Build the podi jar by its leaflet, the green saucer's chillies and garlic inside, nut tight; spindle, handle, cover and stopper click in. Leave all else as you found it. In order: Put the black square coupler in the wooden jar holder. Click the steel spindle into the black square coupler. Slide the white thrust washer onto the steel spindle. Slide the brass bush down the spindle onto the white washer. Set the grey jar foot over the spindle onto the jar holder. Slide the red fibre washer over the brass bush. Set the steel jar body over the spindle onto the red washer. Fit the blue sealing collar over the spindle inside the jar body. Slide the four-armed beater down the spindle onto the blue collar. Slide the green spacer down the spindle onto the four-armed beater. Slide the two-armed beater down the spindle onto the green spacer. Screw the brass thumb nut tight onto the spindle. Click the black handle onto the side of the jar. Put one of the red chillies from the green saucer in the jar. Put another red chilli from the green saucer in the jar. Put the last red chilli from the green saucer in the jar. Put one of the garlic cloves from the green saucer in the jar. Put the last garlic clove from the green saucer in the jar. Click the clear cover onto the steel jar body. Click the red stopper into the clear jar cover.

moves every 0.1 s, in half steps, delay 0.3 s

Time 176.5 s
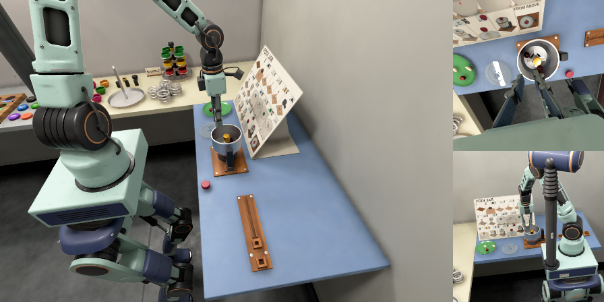C545 R486617414500600500524500403025e426490388

R483530605
R483530603502498499500e492548560
R483532603e491552560
R483532605502496501500e496556555
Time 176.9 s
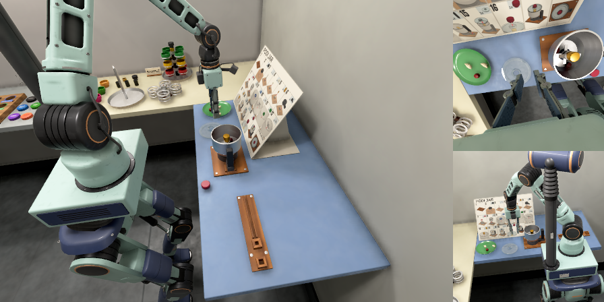C545 R482624437500600499525500403033e426500401

R483530603
R484530601
R484532601502498499500
R487536588
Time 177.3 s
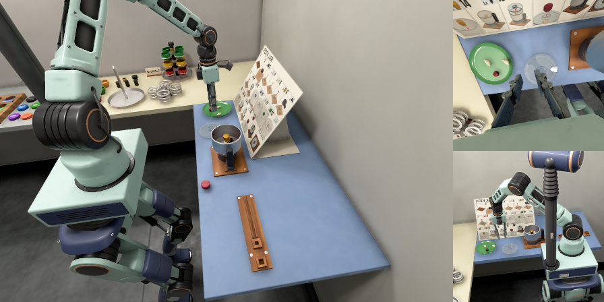C545 R479630457500600499526499404033e425509411

R490538568
R496534540
R499526520
R500512506
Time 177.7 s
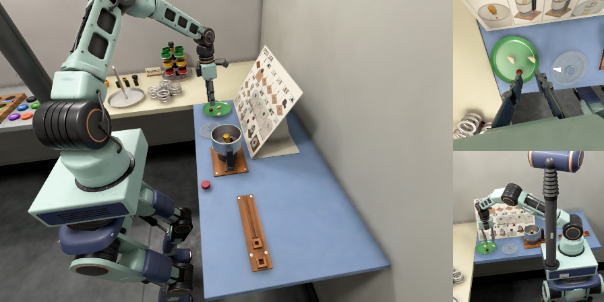C545 R475637479500600499528499404033e425524422

hold
hold
R500508500
R500520500
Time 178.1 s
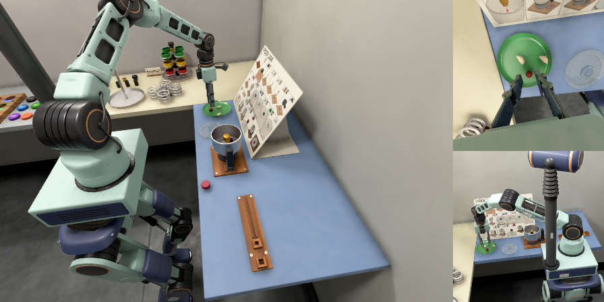C545 R475643485500600500528500404033e427530425

R502530501
R502534501
R500528500e498518508
R500516500e497512505
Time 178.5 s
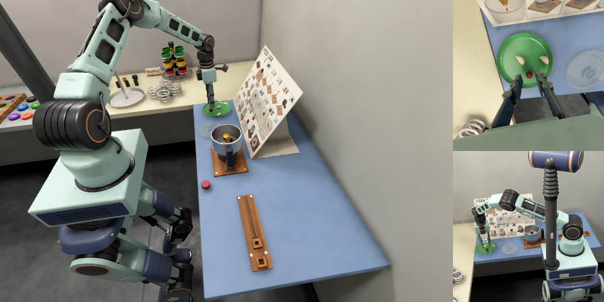C545 R475646485500600500528500404033e427532425

R500506500
hold
hold
R500500500500498500485
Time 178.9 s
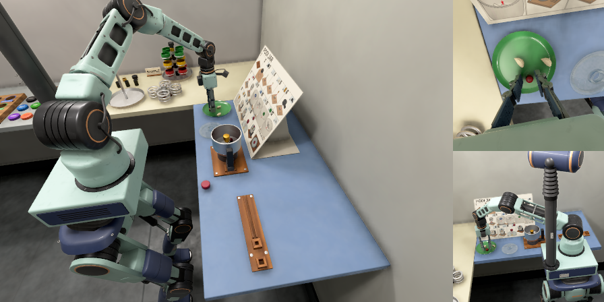C545 R475651485500600500528500404033e427535427

hold
R500500500500500500500
hold
hold
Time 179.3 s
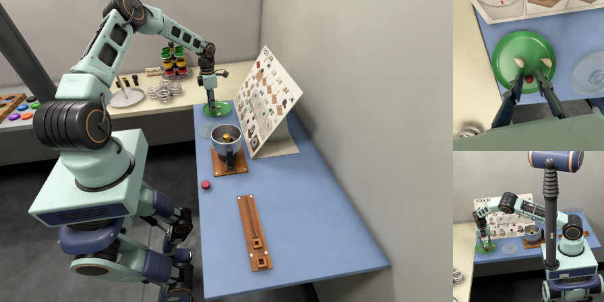C545 R475651485500600500528500404026e427535427

hold
R500490500
R500478500
R500460500
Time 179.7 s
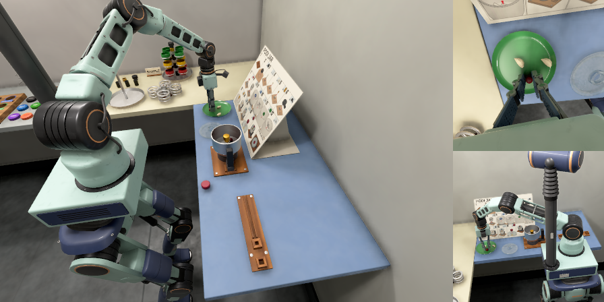C545 R475651485500600500528500404019e427535427

R502446494500502500500
R503444472500508500500
R507452448500512500500
R514458425500516500500
